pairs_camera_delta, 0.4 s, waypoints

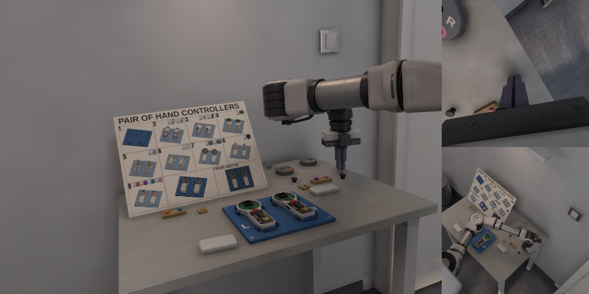R 401 62 1015, 10 97 23, 99 -9 -5, 2. Base. Camera 361, -9 -97 -23

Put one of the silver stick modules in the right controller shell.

position x=-13 y=-26 z=-17 grip=-2 | base forward=+0 left=+0 turn_left=+0.0
